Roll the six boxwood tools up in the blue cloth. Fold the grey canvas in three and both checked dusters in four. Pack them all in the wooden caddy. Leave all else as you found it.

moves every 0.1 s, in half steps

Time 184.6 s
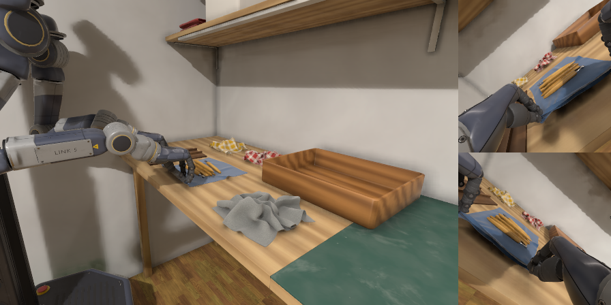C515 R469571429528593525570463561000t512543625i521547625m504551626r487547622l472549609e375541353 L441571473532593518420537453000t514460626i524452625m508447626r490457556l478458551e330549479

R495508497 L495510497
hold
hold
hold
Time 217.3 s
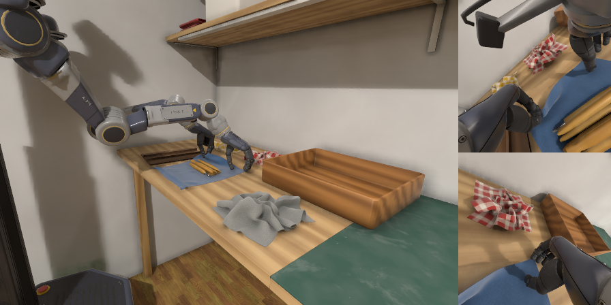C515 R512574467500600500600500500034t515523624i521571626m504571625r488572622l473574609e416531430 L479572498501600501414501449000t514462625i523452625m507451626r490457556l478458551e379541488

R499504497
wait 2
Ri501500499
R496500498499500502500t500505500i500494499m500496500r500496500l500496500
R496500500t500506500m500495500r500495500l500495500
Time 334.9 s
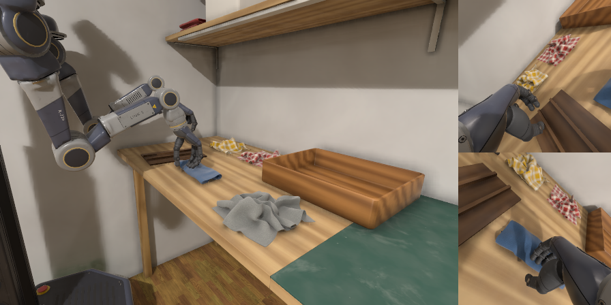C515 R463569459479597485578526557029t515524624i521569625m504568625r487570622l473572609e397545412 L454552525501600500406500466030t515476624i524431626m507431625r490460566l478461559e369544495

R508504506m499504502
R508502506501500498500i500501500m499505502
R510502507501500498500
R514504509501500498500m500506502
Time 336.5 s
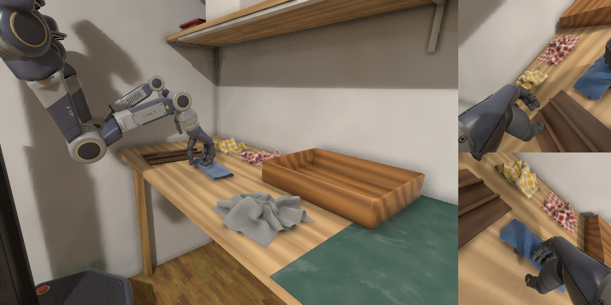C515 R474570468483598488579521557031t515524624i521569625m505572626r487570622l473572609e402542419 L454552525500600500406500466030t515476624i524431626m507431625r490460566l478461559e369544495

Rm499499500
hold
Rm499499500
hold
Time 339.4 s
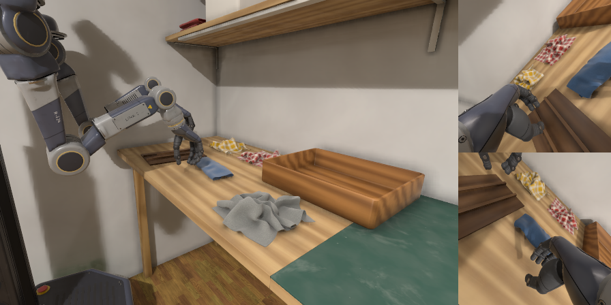C515 R464566458489599489571516569030t515524624i521569625m504570626r487570622l473572609e396547408 L451554519500600500406500465030t515476624i524431626m507431625r490460566l478461559e365546492

R505492485505500494500 L490512462
R511498481505498494500 L492512461500496500500
R516500477507498495500 L492512456
R520500472507500495500 L492514452500496500500
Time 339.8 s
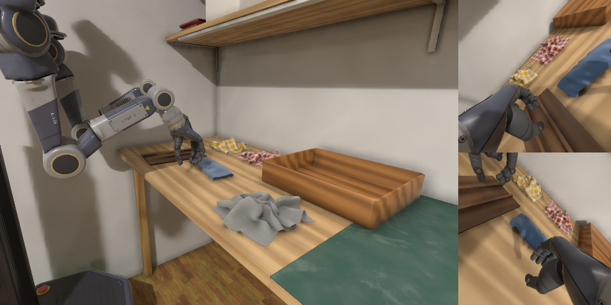C515 R467565454493600493571510570030t515524624i521569625m504570626r487570622l473572609e395548404 L450556510500600500407500463030t515476624i524431626m507431625r490460566l478461559e361548489

R525502468505500494500 L494516448
R527502467505500494500 L495518446501496498500
R527502467505500494500 L495518446
R527500467505498494500 L496518449500496500500
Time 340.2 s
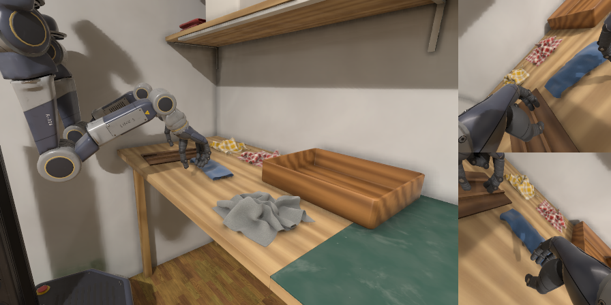C515 R472566448497600497571504570030t515524624i521569625m504570626r487570622l473572609e395549401 L449560500501600501408501460030t515476624i524431626m507431625r490460566l478461559e357549485

R525500468504498495500 L496516454500496500500
R523502471504500495500 L496514458
R518502477504500497500 L496510467499498497500
R512500484504500497500 L496508476
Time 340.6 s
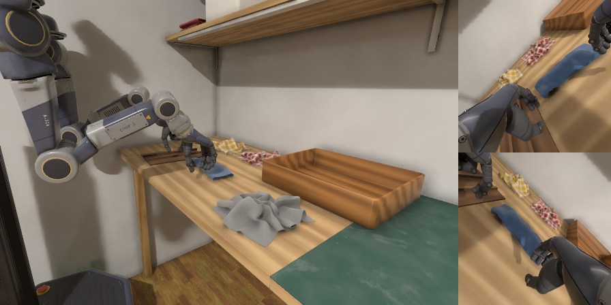C515 R478566441500600501571499571030t515524624i521569625m504570626r487570622l473572609e396549400 L448564489502600501409502458030t515476624i524431626m507431625r490460566l478461559e354550483

R507498490 L498504486
hold
hold
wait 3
R497498501
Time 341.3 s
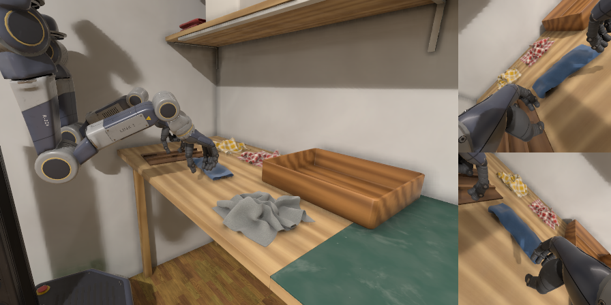C515 R479566440501600502571498571030t515524624i521569625m504570626r487570622l473572609e396549400 L448564488502600500409502458030t515476624i524431626m507431625r490460566l478461559e354550483

hold
hold
hold
R504500502500502500500t500501500m500499500r500496500l500496500 L508500502t500498500i500501500
R511502505501504498500t501506499i500498500m500498499 L519502502t501493499i500504499m500502499r500500499
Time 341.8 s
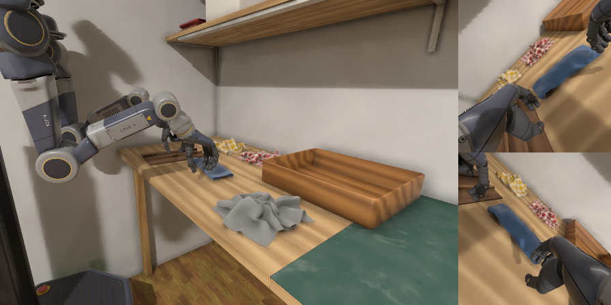C515 R480566441501600502571498570030t515525624i521569625m504569626r487568622l472570609e396549400 L450565488502600500409502458029t515475624i524431626m507431625r490460566l478461559e354550483

R516502508501506498500t500503500m500496500l500497500 L527504504501500498500t500496500i500504500m500503500r499500500
R519504507501508498500t500503500m500498500l500498500 L531506504502500496500t500496500i500502500m500502500r500500499l501500500
R521504508502508496500t500508498i500496499m500497499l500499500 L533506505502502496500t500492498i499504499m500504499r500500498l501500498
R521502508504508497500t500501500i500499500m500499500 L533506505502502496500t500499500i500501500m499500500r500500501l501500500
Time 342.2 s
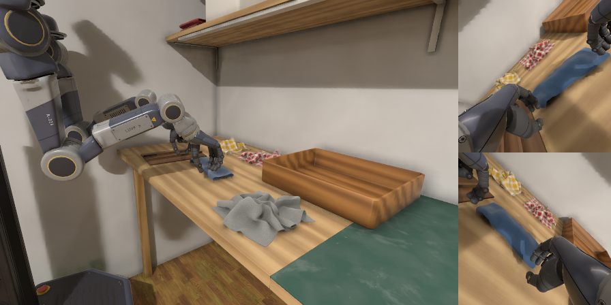C515 R485567443503600503575496566019t515532623i521566625m504566625r487566622l472568609e398548403 L457566489504600502409504459017t515467623i523436625m506434624r490460565l479461558e359549485

R519502507504508497500t501506498i500497499m500498499 L533504505t500503500m500501500r500500501
R517504506501508498500t500497501i500502501m500501501 L530506503501500498500i501498501m500500501
R513504506501506498500t500503500i500498500m500499500 L523506502i500499500l500500501
R509506504501504498500t500507498i500496499m500498499e501498512 L514508503501502498500
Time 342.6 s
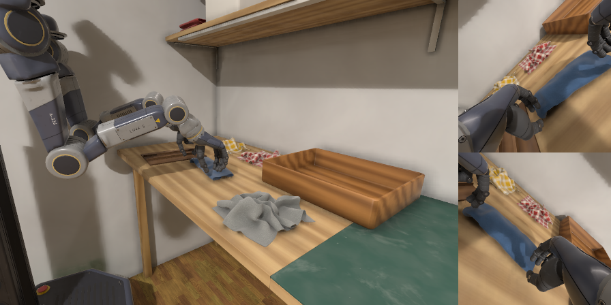C515 R489568444504600504578494562018t515533623i521565625m504565625r487566622l472568609e399548405 L463568490505600502409505459022t515472624i524435625m506435625r490460566l479461559e364547486

R505506503t500497501i500499500m501500500 L508508502
R501506503m500501500 L504510502501500498500
R500510500 L500510500
R500512500 L500512500
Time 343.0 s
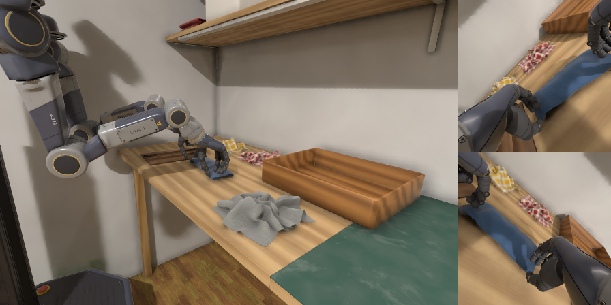C515 R489570445505600504579494562021t515529624i521565625m504565625r487566622l472568609e399548405 L464570490506600502409506459022t515472624i524435625m506435625r490460566l479461560e364548486

R500512500 L500514500
R500512500t500499500 L500514500
R500512500 L500512500
R500510500 L500510500
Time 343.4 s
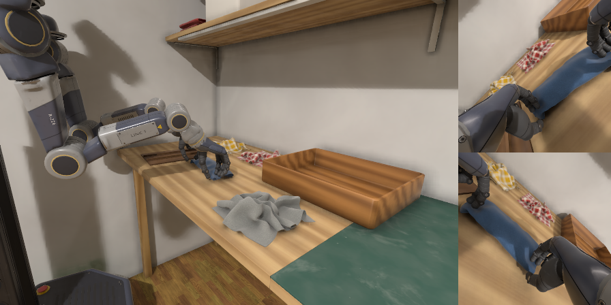C515 R490573445505600504579494562022t515528624i521565625m504565625r487566622l472568609e398548405 L465573490506600502409506460022t515472624i524435625m506435625r490460566l479461560e363548486

R498508499 L500508500
R498506499 L500506500
hold
L498500499
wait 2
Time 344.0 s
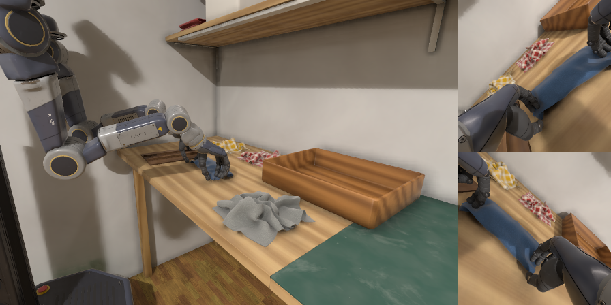C515 R490574445505600504579494562022t515528624i521565625m504565625r487566622l472568609e398548404 L465575491506600502409506459022t515472624i524435625m506435625r490460566l479461560e363548486

Rt500503500i500498500m500498500r500497500l500497500 Lt500498500i500502500m500502500
R500498500t500505500i500496500m500496500r500494500l500495500 L500500500t500496500i500504500m500505500
R502500501t500505500l500495500 Li500504500
Rt500505500i500496500m500496500r500494500l500495500 L500498500t500497500i500504500m500505500
R499498502t500504500i500496500m500496500r500494500l500495500 L500498500t500497500i500505500m500505500
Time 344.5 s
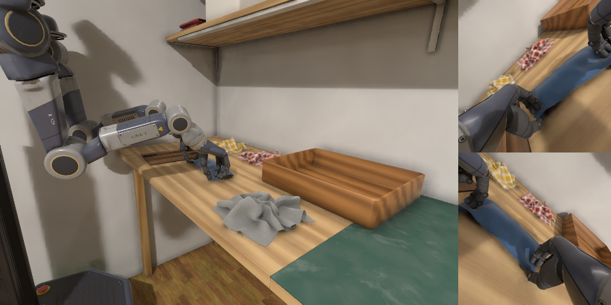C515 R490575445505600504579494562013t515533624i521561625m504561625r487559622l472562609e398548404 L465575491506600502409506459014t515468624i524439625m506440625r490460566l479461560e363548486

R499498502t500504500i500496500m500496500r500494500l500495500 L502498501t500497500m500505500
Rt500504500i500495500m500496500r500494499l500494500 Lt500497500i500505500m500505500
R502500501t500505500i500495500m500496500r500494499l500494500 L500500500t500497500i500505500m500505500
Rt500505500i500495500m500496500r500494500l500494500 L500500500t500497500i500505500m500505500
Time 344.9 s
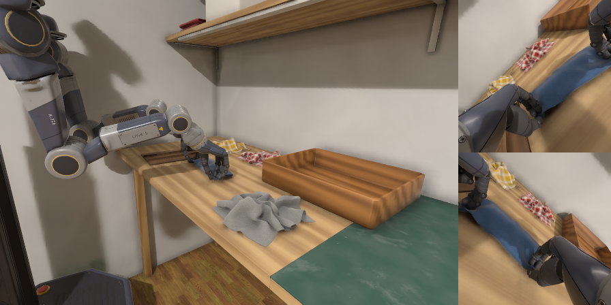C515 R491575446505600504579494562003t515538625i521556625m504556625r487552621l472555609e399548405 L466575491506600502409506459005t515465624i524444626m506446625r490460566l479461560e364548486

R500498500t500505500i500495500m500496500r500495500l500494500 Lt500496500i500506500m500505500
Rt500506499i500494499m500496500 L500498500i500506500m500505500
Rt500507499i500493498m500495500 Lt500496500i500507499m500505500
Rt500506499i500493498m500495500 Lt500496500
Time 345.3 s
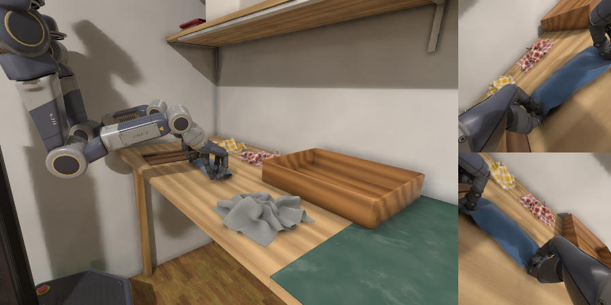C515 R491574446505600504579494562000t515540625i521554626m504553626r487547622l472550610e399548405 L466574491506600502409506459000t515462624i524449626m506451626r490460566l479461560e364548486

Rt500503499i500497499m500494499 Lt500495500
Rt500508497i499495498m500498498 Lt500494500
Rt501516495i499492497m501496498 Lt500493499
Rt502522492i499489496m501496497 Lt500492499
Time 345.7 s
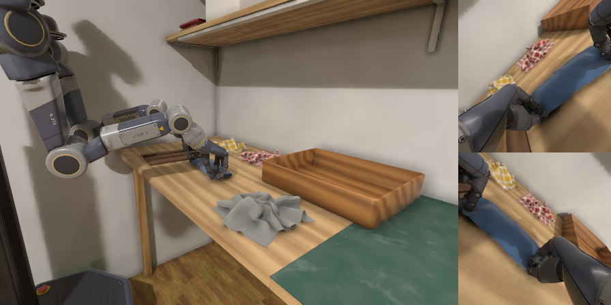C515 R491574446505600504579494561000t514540625i521552626m504551626r487547621l472549609e399548405 L466574491506600502409506459000t515461626i525450626m507452626r490460566l479461560e364548486

Rt502522492i499488496 Lt500493498i498502499m500503498
Rm500494497 Lt501488496i497506498m499506497r500500498l500500498
Lt502482492i496509496m499508495r500500497
Lt502480492i496511496m498509495l501500497
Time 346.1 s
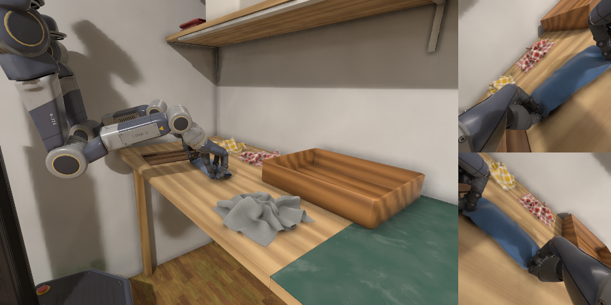C515 R491574446505600504579494561000t514543625i522551626m504551626r487547621l472549609e399548405 L466574491506600502409506459000t515459625i525449626m507453626r490460565l479461559e364548486

Rt503520493 Lr500500497
Ri498490496 Lr500500497l501499497
hold
Lr500500497l500500498
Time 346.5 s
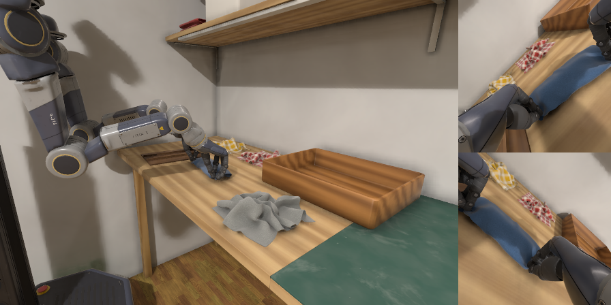C515 R491574446505600504579494562000t514544625i522550626m503552626r487547621l472549609e399548405 L466574491506600502409506459000t514453623i523452625m503456624r490460561l479460555e364548486

Ll500500498
R498494499 L496494498500498500500r500499497l500500498
R496490498500498500500 L493488497l500499498
R495488496 L491488496500498500500r500499498l500499498
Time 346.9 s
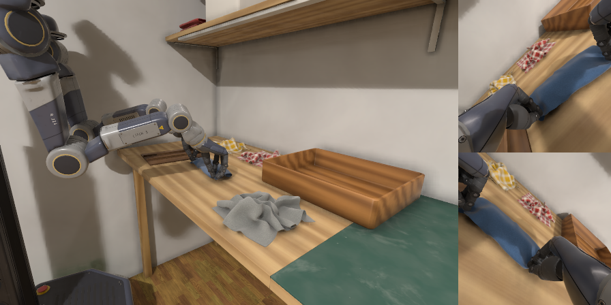C515 R491574446505600504579494562000t514544625i522550626m503552626r487547621l472549609e399548405 L466574491506600502409506459000t514453623i523452625m503456624r490459558l479460553e364548486

R494488495499496502500 L489488495499498502500r500499498
R493492497 L488492492499498502500l500499499
R491494496500496500500 L486496491499496502500r499499499
R490496493500496500500 L483498489r499499499
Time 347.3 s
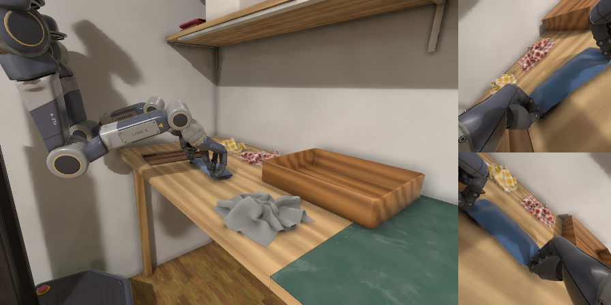C515 R489572445504600504577495564000t513546624i522550626m503552626r487547621l472549609e399548405 L463572489504600502410505456000t514453623i523452625m503456624r490458556l478458551e363548485

R488498492499496502500 L482496487500496500500t502498499i500501499m503496499r500500502l500501502
R488498492497496501500 L483498485500496500500r500501504l501501503
R490498493 L483498485499496502500t501501500i500500499m503496500l501501503
R492498494500496500500 L486498489t499502500i500499500m501498501r500501504l501501503
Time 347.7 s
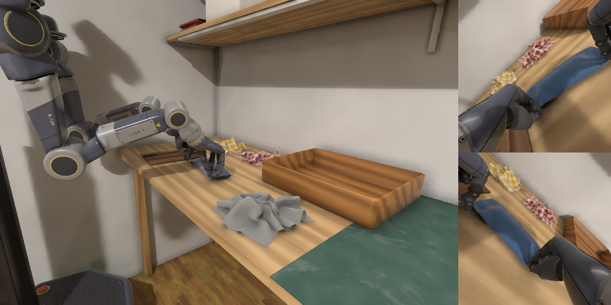C515 R487572443503600502575496566000t513546624i522550626m503552626r487547621l472549609e398548404 L460572486504600502411504454000t515454623i524451625m506452624r490459560l479459554e361548484

R493498497 L488498492500498500500t499502500m500498502r500500503l500501503
R495498497 Lr500500503l500501503
R496500498 Li501499500m499497501r500500502
R498500499 L498500499
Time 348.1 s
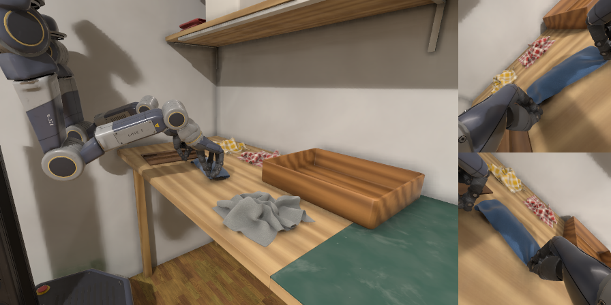C515 R487572442503600503574496567000t513546624i522550626m503552626r487547621l472549609e398548403 L458572485504600502412504453000t515455623i525451625m505452624r490459563l479461557e360549484

Lt500501499i501498500
hold
Lt500501499r500500499l500500499
Li501498501m499497502r500500498
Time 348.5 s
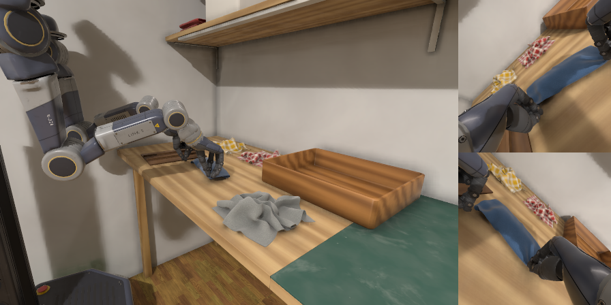C515 R487572442503600503574496567000t513546624i522550626m503552626r487547621l472549609e398548403 L458572485504600502412504453000t515455622i525451625m505452624r490459563l478461557e360549484

L500498500502500496500t500503500i502495501m499495502r500500499
L503498499505500489500t500512501i503489502m499488503r500500501l501500501
L504496497508502484500t500518501i502486501m500482502r500501503
L505496498510502480500t500517501i500483500m500485500l500500502
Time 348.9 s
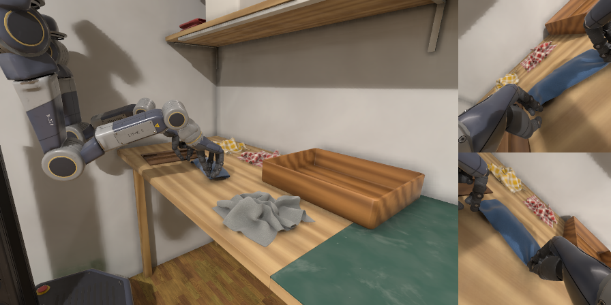C515 R487572442503600503574496567000t513546624i522550626m503552626r487547621l472549609e398548403 L459571485512599506412514454014t515468623i527441627m504437627r490460564l479461558e357549483

L506496501513502477500t500510501i500489500m501491500r500500502l500500502
L507496499514502476500i499493499m501497499
L507498499511502477500t500500501i499498500r500500501
L506500501510502478500i498500499m501501499
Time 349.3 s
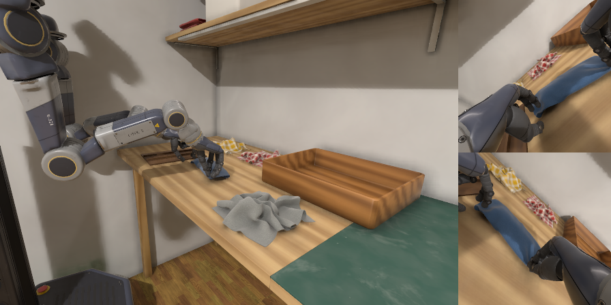C515 R487572442503600503574496567000t513546624i522550626m503552626r487547621l472549609e398548403 L462571486529595515415533458027t515475624i525432626m505432626r490460566l479461559e350550482

L505502504510502478500
L503502504510502480500t500499500m501501500
L505504504510502480500
L505508503509502482500i499501500
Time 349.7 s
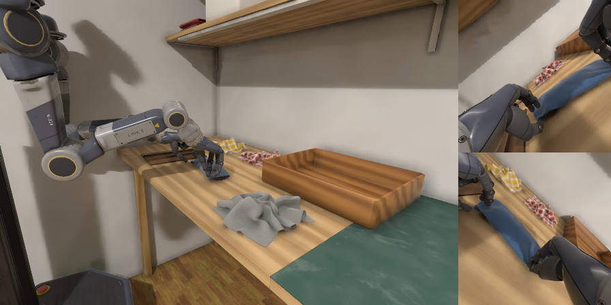C515 R487571442503600503574496567000t513546624i522550626m503552626r487547621l472549609e398548403 L464571487543588521421548462026t515474624i524433626m506433626r490460566l479461559e344550480

L505508503507502486500
L507506503505502489500
L508502506502500492500
L508500506
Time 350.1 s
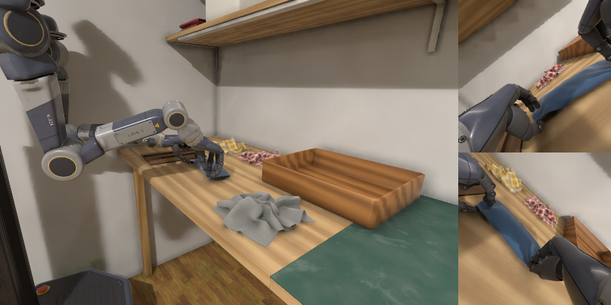C515 R487572442503600503574496567000t513546624i522550626m503552626r487547621l472549609e398548403 L466572488549584523424554464025t515474624i523434626m506433626r490460566l479461559e343550480

L508498506
L511498505
L509500504
L507500503
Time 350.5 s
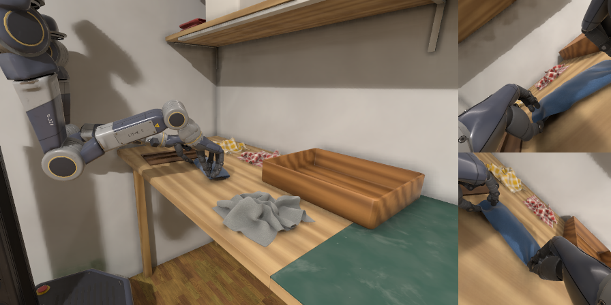C515 R487572443503600503574496567000t513546624i522550626m503552626r487547621l472549609e398548403 L468573489549584523424554464025t515474624i523434626m506433626r490460566l479461559e345550480

hold
hold
hold
L499498502497500507500
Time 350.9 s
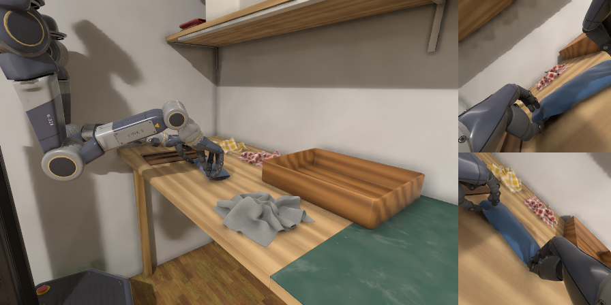C515 R487572442503600503574496567000t513546624i522550626m503552626r487547621l472549609e398548403 L469573489549584523424554464025t515474624i523434626m506433626r490460566l479461559e346550480

L500500504492498516500
L502500505489496523500
L503502504488496525500
L503502504488498525500
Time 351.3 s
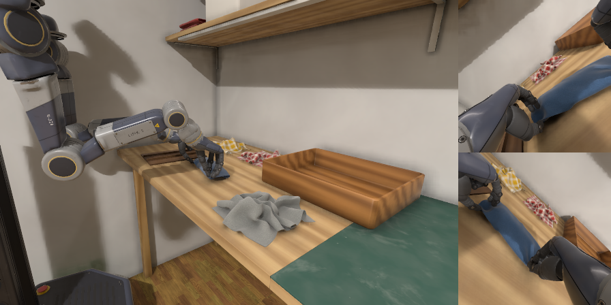C515 R487572442503600503574496567000t513546624i522550626m503552626r487547621l472549609e398548403 L469573490535592517418539459025t515473624i523434626m506433626r490460566l479461559e352550482

L501502503488498525500
L501500503490498522500
L502500501491498518500
L501502503491498518500
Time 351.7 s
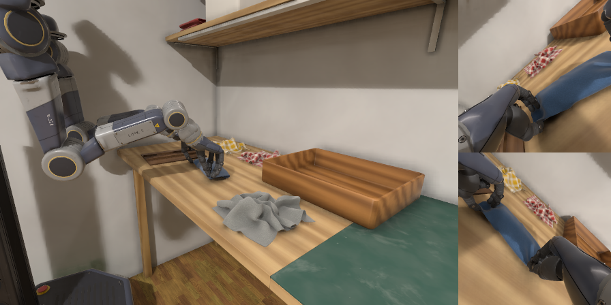C515 R487572443503600503574496567000t513546624i522550626m503552626r487547621l472549609e398548403 L469574491518598509413520455025t515473624i523434626m506433626r490460566l479461559e360549484

L501502503492500516500
L501500503493500514500
L501500503494498513500
L502500501493498510500
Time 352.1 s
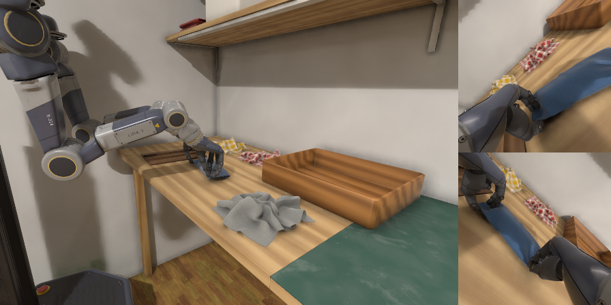C515 R487572443503600503574496567000t513546624i522550626m503552626r487547621l472549609e398548403 L469575491508600504412509453025t515473624i523434626m506433626r490460566l479461559e366547486

L500500500494500508500
hold
hold
L498498499
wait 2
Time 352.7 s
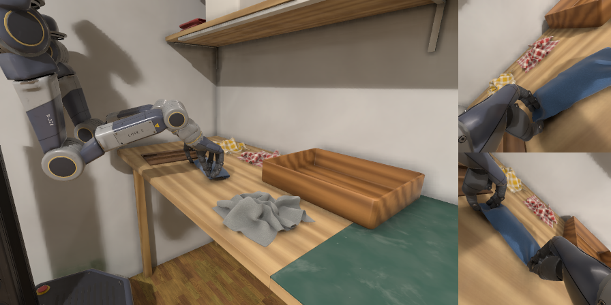C515 R487572442503600503574496567000t513546624i522550626m503552626r487547621l472549609e398548403 L469575491504600502412504453025t515473624i523434626m506433626r490460566l479461559e368546486

hold
Lt500499501i500504500m500503500
Lt500497501i500506500m500506500
Lt500496500i500507499
Lt500494500i500507500m500506500
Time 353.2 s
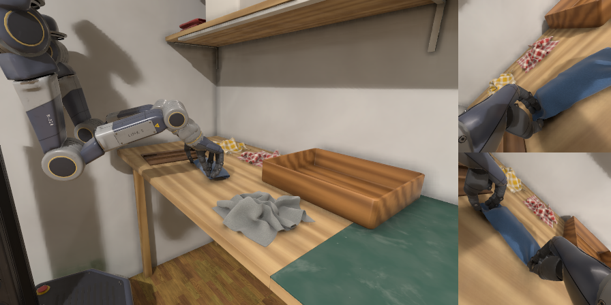C515 R487572442503600503574496567000t513546624i522550626m503552626r487547621l472549609e398548403 L469575491504600502412505453016t515470625i523440626m506439626r490460566l479461559e368546486

Lt500494500i500506500m500506500
Li500506500m500506500
Lt500494499i500507499m500506499
Lt500494499i500507499m500506499
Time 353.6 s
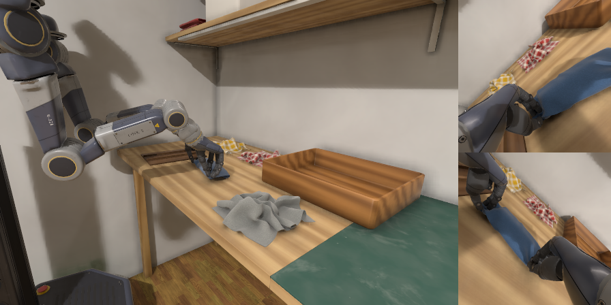C515 R487571442503600503574496567000t513546624i522550626m503552626r487547621l472549609e398548403 L469575491504600502412505453005t515465625i524446626m506445625r490460566l479461559e368546486

Lt500494500i500507499m500506500
Lt500495500i500506499
Lt500494500m500506500
Lt500491499
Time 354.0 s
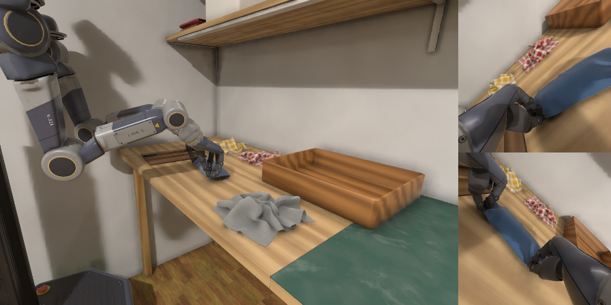C515 R487572442503600503574496567000t513546624i522550626m503552626r487547621l472549609e398548403 L469574491504600502412505453000t514464626i525451625m506449627r490460566l479461559e368546486

Lt501490498i498503499m500505498
Lt502483494i497507497m499508495r500499498l500500498
Lt502477491i496511496m499511493r500500497l501500497
Lt502477491m499511494
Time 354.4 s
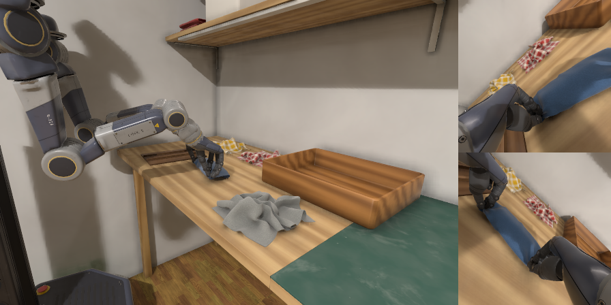C515 R487572442503600503574496567000t513546624i522550626m503552626r487547621l472549609e398548403 L469574491504600502412505453000t514462625i524451625m506450626r490460564l479461558e368546486

L496502498r500500497l501499497
Lr500500497
Ll500500498
Lr500500497l500500498
L496502498l500500498
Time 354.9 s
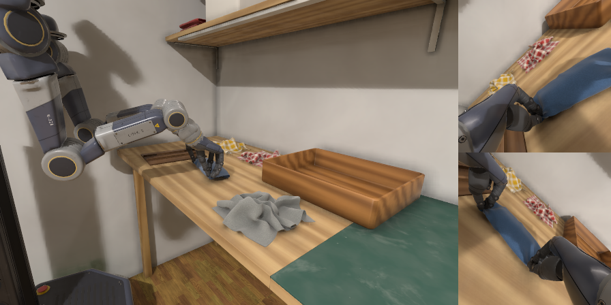C515 R487572442503600503574496567000t513546624i522550626m503552626r487547621l472549609e398548403 L469574491504600502412505453000t514462625i524451625m508450626r490460560l479460554e368546486

Lr500499497l500499498
Ll500499498
L496504498
Lr499499498l500499499
Ll500499499
hold
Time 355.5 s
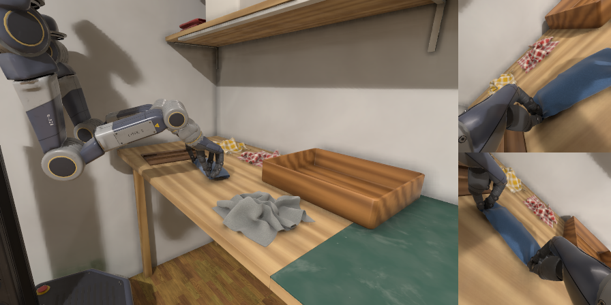C515 R487572442503600503574496567000t513546624i522550626m503552626r487547621l472549609e398548403 L469574491505600502412505453000t514462625i524451625m508450626r490458556l478458551e368546486

Lr500498499
L496502500
hold
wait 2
L496498498t503477491m497511494
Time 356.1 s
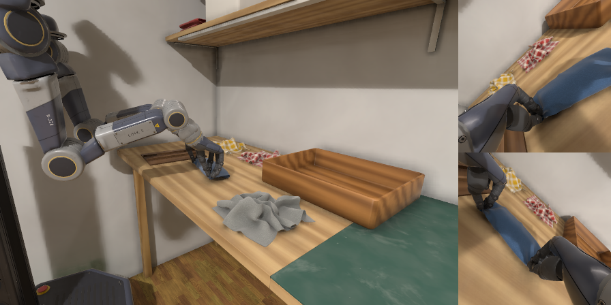C515 R487572442503600503574496567000t513546624i522550626m503552626r487547621l472549609e398548403 L469574491504600502412505453000t514462625i524451625m508450626r490457556l478458551e368546486

L493492497t503475490i496511495
L491490496
L492490494
L490492493t503483493
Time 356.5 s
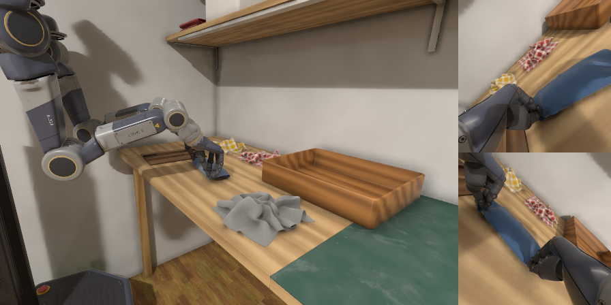C515 R487572442503600503574496567000t513546624i522550626m503552626r487547621l472549609e398548403 L467573490504600502412505453000t514453623i523453625m503456623r490457556l478458551e367547486

L486494493
L482496491
L480498490
L478496490t503485493
